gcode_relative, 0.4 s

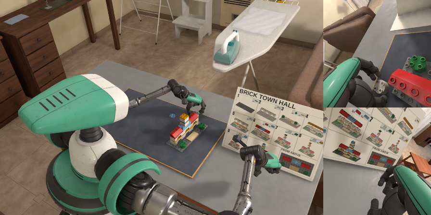R 564 -354 101, 1 1 -100, 98 -22 0, 19, tips 17 23 106, 17 70 108, 6 43 74, -10 40 66, -21 39 60. L 687 152 36, 0 0 -100, -90 43 0, 43, tips 15 -18 124, 24 -76 125, 6 -76 125, -10 -40 66, -21 -39 60. Base. Camera -217 -744 1148, 46 61 -64, 75 -65 -8

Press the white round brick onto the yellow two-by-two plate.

T1 G91 G1 X0.0 Y0.0 Z0.0 A0.0 B0.0 C0.0 S18.8
T2 G91 G1 X0.2 Y0.0 Z-3.0 A0.0 B0.0 C0.0 S42.5
T2 M100 (thumb) -0.1 -1.2 0.0
T2 M100 (index) 0.0 1.4 0.1
